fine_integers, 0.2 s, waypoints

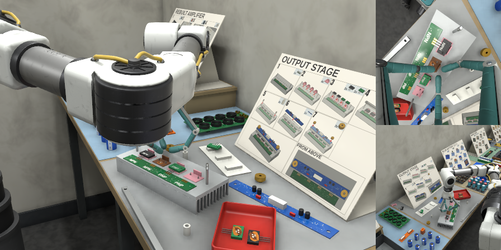R 391 -300 829, 0 0 -100, 99 16 0, 18, tips 0 -15 167, 13 7 167, -13 8 167. Base. Camera -59 -1003 1246, 55 75 -36, 80 -59 0
39091,-29955,82864,-20323,-23937,-32,1779,0,-1545,16706,1345,726,16687,-1313,757,16742,0,0,0

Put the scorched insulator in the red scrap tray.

39153,-29923,81937,-20210,-24016,-35,1801,0,-1560,16714,1370,732,16701,-1341,742,16691,-5,-10,0
